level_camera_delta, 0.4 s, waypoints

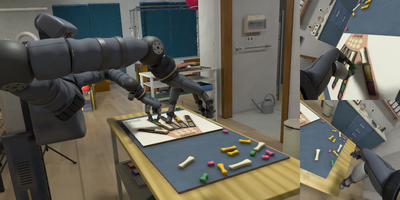R 92 212 666, 0 100 0, 94 0 34, 96, tips 15 -12 123, 21 106 124, 4 106 125, -13 107 122, -28 104 102. L -4 384 1199, 4 98 19, -99 1 15, 5, tips 15 -32 124, 16 -58 126, 7 -45 63, -11 -43 56, -22 -42 51. Base. Camera 463, -2 23 97, 100 8 0

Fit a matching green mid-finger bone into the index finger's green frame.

R500500500 L491506610501438501495t501489496i502511496m500500500r500501500l500500500 B500500500
